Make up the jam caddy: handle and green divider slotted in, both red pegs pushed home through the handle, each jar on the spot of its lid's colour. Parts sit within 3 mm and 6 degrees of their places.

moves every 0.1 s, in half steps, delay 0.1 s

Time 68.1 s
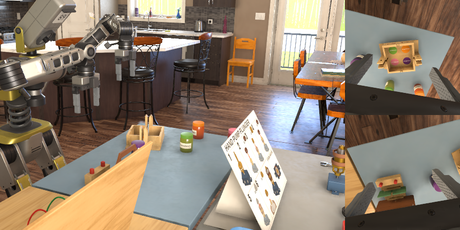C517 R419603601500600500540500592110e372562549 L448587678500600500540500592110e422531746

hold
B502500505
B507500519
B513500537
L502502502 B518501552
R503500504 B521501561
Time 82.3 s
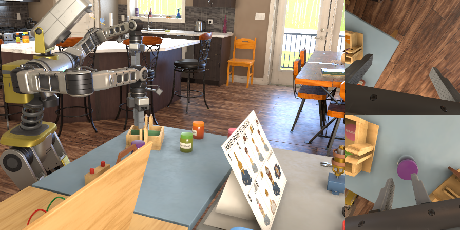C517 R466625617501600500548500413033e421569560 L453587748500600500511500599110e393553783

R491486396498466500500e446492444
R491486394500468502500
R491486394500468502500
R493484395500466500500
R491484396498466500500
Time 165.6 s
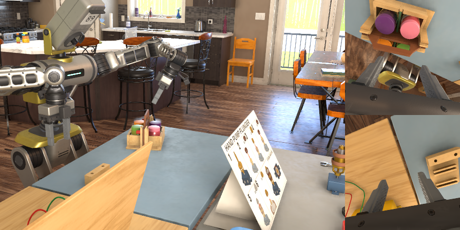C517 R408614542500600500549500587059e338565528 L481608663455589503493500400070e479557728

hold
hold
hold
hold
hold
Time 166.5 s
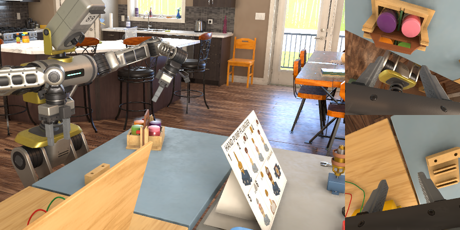C517 R408614542500600500549500587059e337565528 L481606663454589503493500400070e479557728

done
